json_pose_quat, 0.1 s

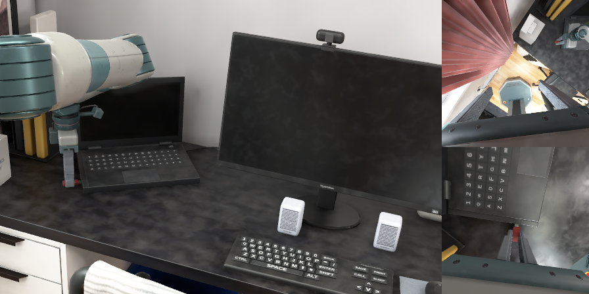R 677 -440 17, 1 0 -100, -99 16 -1, 17. L 517 -72 460, 0 0 -100, 0 -100 0, 128. Camera -749 -136 851, 79 -43 -44, -44 -89 7
{"right": {"position": [0.677, -0.440, 0.017], "rotation": [0.002, -0.649, 0.760, -0.003], "gripper": 0.017}, "left": {"position": [0.517, -0.072, 0.460], "rotation": [0.000, -1.000, 0.000, 0.001], "gripper": 0.128}}

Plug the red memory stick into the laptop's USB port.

{"right": {"position": [0.677, -0.446, 0.017], "gripper": 0.000}, "left": {"position": [0.518, -0.072, 0.460]}}
